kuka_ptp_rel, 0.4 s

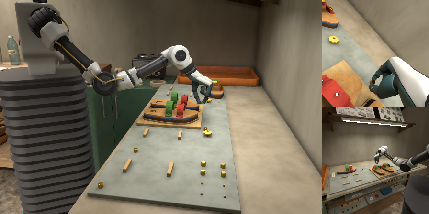R joints 37 22 80 14 -79 9, 603 -415 83, 0 0 -100, 97 -25 0, 2, tips 15 34 124, 16 57 125, 7 45 63, -10 42 56, -22 42 51. Torso joints 349. Base. Camera 85 -1373 429, 31 89 -33, 94 -33 -1

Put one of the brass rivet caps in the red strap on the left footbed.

PTP_REL {A1 -0.81, A2 -12.95, A3 9.03, A4 -19.30, A5 -10.12, A6 10.47}
GRIP(0.0)
